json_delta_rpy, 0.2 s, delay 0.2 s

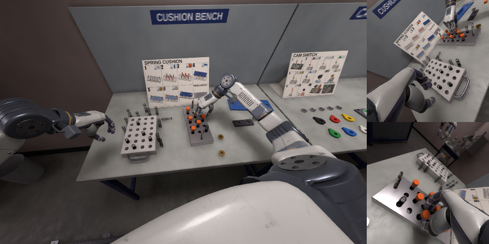R 514 -339 77, 0 0 -100, 25 97 0, 31, tips 15 24 124, 24 69 125, 6 70 126, -10 40 61, -21 39 55. L 493 127 193, 0 0 -100, -70 72 0, 25, tips 15 -27 124, 24 -67 125, 6 -67 126, -10 -40 66, -21 -39 59. Base. Camera 121 -32 586, 59 -27 -76, -41 -91 0

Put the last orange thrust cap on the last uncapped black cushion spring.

{"right": {"position": {"x": -14.5, "y": -27.5, "z": 17.3}, "rotation": {"roll": 0.0, "pitch": 0.0, "yaw": -3.1}, "grip": 0.33, "ring": {"ring_x": 0.0, "ring_y": 0.6, "ring_z": 1.5}, "little": {"little_x": -0.4, "little_y": -0.3, "little_z": 1.3}}, "left": {"grip": 0.27}}
